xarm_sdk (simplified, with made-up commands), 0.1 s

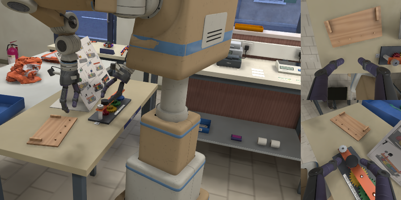R 325 16 92, 22 62 -75, 94 -33 0, 46, tips 0 -32 146, 0 31 147. L 306 241 130, 0 1 -100, 31 -95 0, 35, tips 0 26 146, 0 -25 147. Base. Camera -459 911 594, 49 -78 -39, -83 -55 7
right.set_servo_cartesian([325.2, 15.5, 92.3, 179.9, -41.4, 70.6])
right.set_gripper_position(312)
right.move_thumb(0.0, -31.7, 145.6)
right.move_index(0.0, 31.2, 146.5)
left.set_servo_cartesian([305.7, 240.7, 130.2, -179.7, -0.1, 18.0])
left.set_gripper_position(234)
left.move_thumb(0.0, 26.2, 145.9)
left.move_index(0.0, -25.1, 146.9)
base.move(0.0, 0.0, 0.0)

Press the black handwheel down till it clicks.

right.set_servo_cartesian([321.9, 4.4, 130.0, 179.8, -44.4, 70.6])
right.set_gripper_position(311)
right.move_thumb(0.0, -31.8, 145.6)
right.move_index(0.0, 30.9, 146.5)
left.set_servo_cartesian([305.4, 240.5, 130.3, -179.7, -0.1, 18.0])
left.set_gripper_position(233)
left.move_thumb(0.0, 26.3, 145.8)
left.move_index(0.0, -25.0, 146.9)
